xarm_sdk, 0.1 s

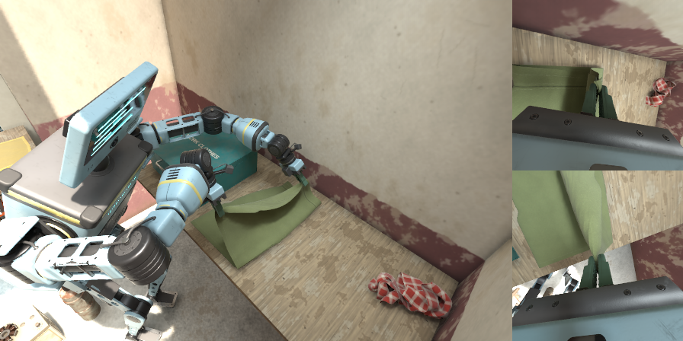R 472 39 214, 30 -8 -95, 73 -63 28, 5. L 756 343 112, 59 -10 -80, 57 -65 51, 7. Base. Camera 672 -523 924, -11 74 -66, 99 16 2
right.set_servo_cartesian([472.0, 39.2, 214.4, 163.8, -7.5, 51.5])
right.set_gripper_position(42)
left.set_servo_cartesian([756.4, 342.5, 112.3, 147.6, -19.1, 53.0])
left.set_gripper_position(56)
base.move(0.0, 0.0, 0.0)

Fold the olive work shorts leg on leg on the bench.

right.set_servo_cartesian([451.1, 54.4, 196.0, 161.7, -8.8, 52.6])
right.set_gripper_position(54)
left.set_servo_cartesian([748.5, 348.9, 104.7, 147.5, -18.3, 52.8])
left.set_gripper_position(53)
base.move(-0.1, 0.1, 0.0)
